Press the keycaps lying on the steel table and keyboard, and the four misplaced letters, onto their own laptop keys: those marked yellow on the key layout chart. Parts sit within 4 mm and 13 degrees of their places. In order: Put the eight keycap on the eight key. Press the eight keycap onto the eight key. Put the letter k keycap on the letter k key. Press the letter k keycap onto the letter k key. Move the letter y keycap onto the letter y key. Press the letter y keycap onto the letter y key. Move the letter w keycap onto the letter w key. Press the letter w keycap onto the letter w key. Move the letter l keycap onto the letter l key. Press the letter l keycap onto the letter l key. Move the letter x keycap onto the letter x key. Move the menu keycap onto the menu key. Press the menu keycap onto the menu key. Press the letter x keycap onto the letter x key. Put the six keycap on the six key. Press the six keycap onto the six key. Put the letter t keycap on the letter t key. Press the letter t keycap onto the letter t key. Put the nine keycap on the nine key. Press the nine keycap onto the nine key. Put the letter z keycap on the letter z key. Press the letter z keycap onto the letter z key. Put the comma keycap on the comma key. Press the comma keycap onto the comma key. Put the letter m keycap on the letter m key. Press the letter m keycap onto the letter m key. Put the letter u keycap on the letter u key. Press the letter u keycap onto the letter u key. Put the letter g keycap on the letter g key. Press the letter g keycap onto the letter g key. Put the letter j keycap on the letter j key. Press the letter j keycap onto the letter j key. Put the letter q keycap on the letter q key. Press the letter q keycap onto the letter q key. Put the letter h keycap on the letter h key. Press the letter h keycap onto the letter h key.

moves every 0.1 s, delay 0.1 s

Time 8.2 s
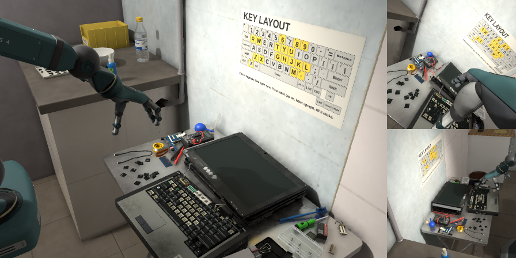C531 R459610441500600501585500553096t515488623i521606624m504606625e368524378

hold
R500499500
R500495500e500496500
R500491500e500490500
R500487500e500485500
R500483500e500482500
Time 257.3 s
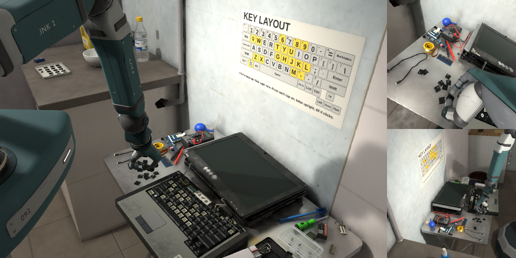C531 R456660453451587503581545538006t518531607i518560608m506543568e450519411

R502500482493515506500
R501500482493515505500
R501500482493515505500
R501500482493515505500
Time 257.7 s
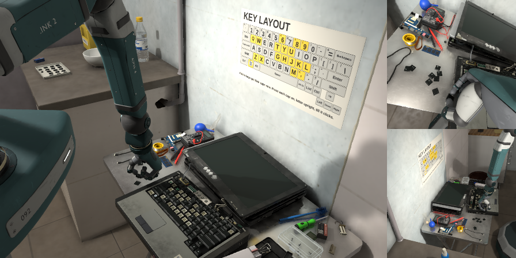C531 R456660445445583507583554514006t518531607i518560608m506543568e452517410

R501500482493516504500
R501500482493516504500
R501500482493515503500
R501499482493515503500
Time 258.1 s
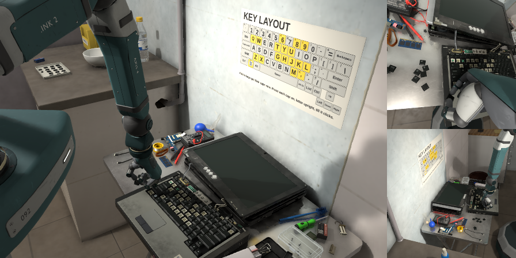C531 R456660438442580513579560488006t518531607i518560608m506543568e453516409

R501500483493516503500
R501501483493516503500
R501501482492515502500
R501503482492515502500
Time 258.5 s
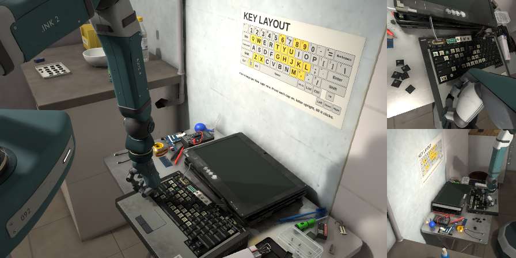C531 R457660430442580519571560463006t518531607i518560608m506543568e455515408

R500505484493514502500
R500509490495509501500
R500511495497504500500
R499507498499501500500
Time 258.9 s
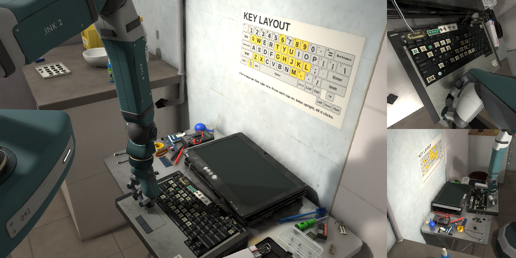C531 R457663424444580521562557446006t518531607i518560608m506543568e457517407

hold
hold
R500501500500500500500
Rt499501499i500498499
Rt500500499i500499500
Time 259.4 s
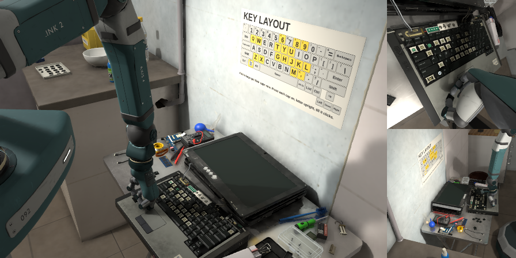C531 R457664424444580521561557446006t518531607i518560608m506543568e457519408

Rt500499500i500501500
Rt500497500i500504500
Rt499494500i499506500
Rt499494500i498512500m500500502
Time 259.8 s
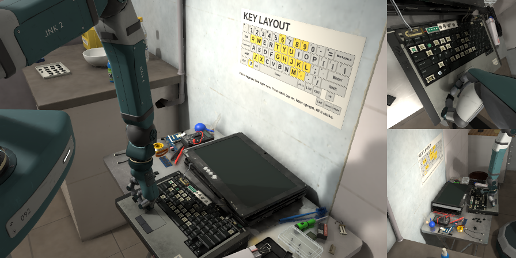C531 R456664424444580521561557445007t518530607i518560608m506543568e457519408

Ri498513500m500500504
Rt500499500i498513501m500500505
Ri498511501m500500504
Ri498510502
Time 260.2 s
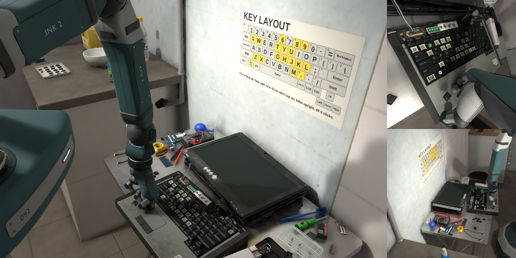C531 R456663425444580521562557446016t517524607i518566606m506543571e457518408

Ri498510502
Rm500500501
R504502497i498509503
R504496497
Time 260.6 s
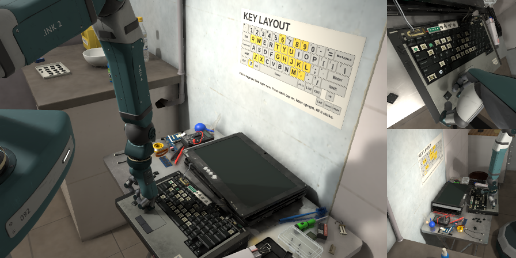C531 R456663425444580521562557446016t517525607i517569606m506543574e456518408

R504491497i499509504
R504492498i499503502
Ri501495500
Ri501492498
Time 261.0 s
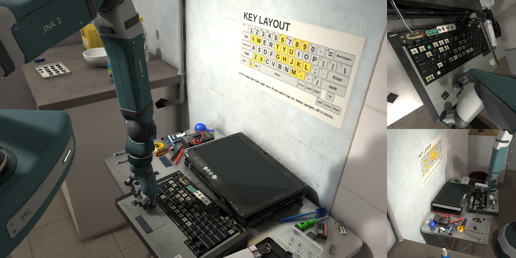C531 R457661424444580521561557446021t517524607i516577610m506543574e457516407

hold
R501500499501498500500t500502500i501495499
R501500499507489499500t500500499i500498499m500500499
R502500499513479496500t500501500i500498500m500501500
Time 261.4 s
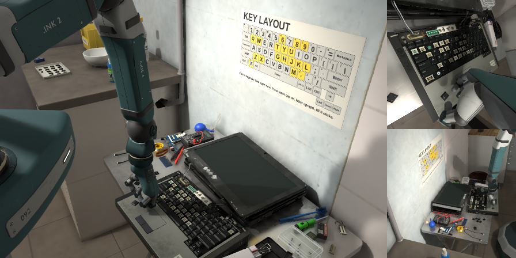C531 R457661424444580521563558449016t517525607i517569608m506543574e457515407

R502499498515474494500t500499499i500498499m500500499
R502499498515473493500t500501500i500499500m500500501
R502500499514473491500i500498500m500500499
R502500499513473490500i500501500m500500501
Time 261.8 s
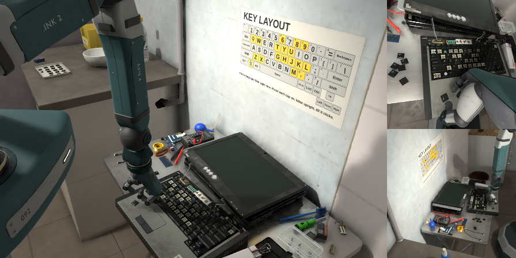C531 R458660423444581516581558491015t517526606i517567607m506543574e459514406

R502500498512473488500i500501500
R501500498511474487500
R501499499510474486500
R501499499509475484500
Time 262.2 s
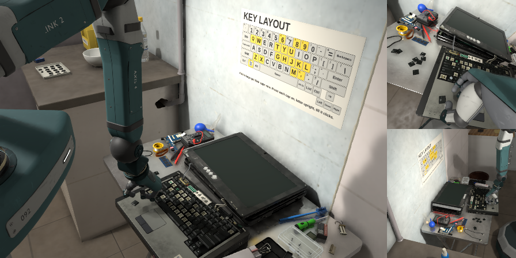C531 R459661423455589509585540534014t517526606i517568607m506543575e460515405

R501500499509475483500
R500500499508476482500
R500500499507477481500
R500500499507479481500
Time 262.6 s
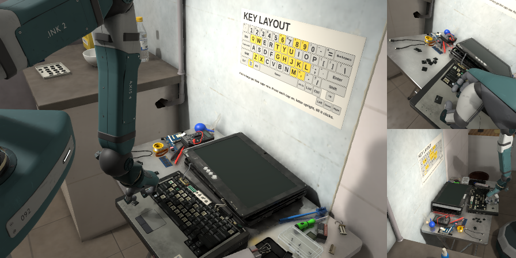C531 R461660422477597507572512568014t517526606i517568607m506543575e460519406

R500500499504487488500
hold
hold
hold
hold
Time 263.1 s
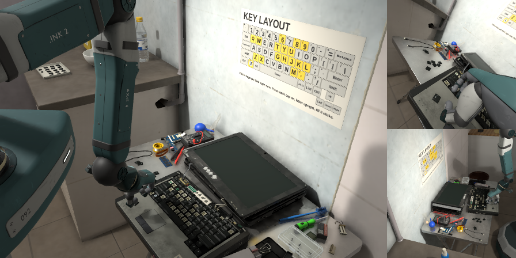C531 R461661422489599509561499579014t517526606i517568607m506543575e460523407

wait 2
R494506503501499500500
R488512506501498501500
R488514506501498501500
R491513505501499501500
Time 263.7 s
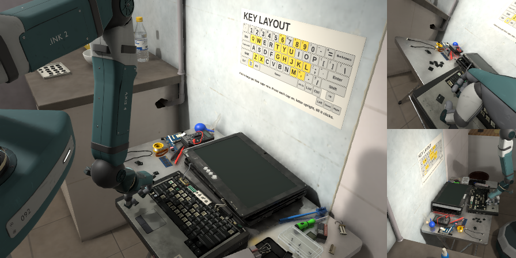C531 R459663423489599510560499580014t517526606i517568607m506543575e458526409

R495511502
R498508501
R499504500
hold
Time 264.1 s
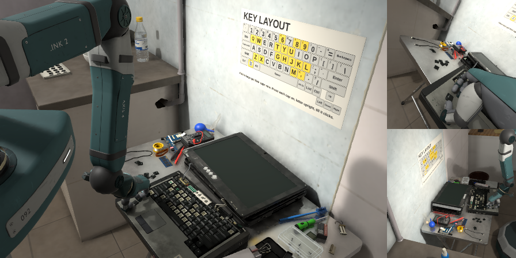C531 R456668425488599511559499581014t517526606i517568607m506543575e457531411

R500501500
Rt500499501
Rt501504501i501495500
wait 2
Rt500503500i500495500
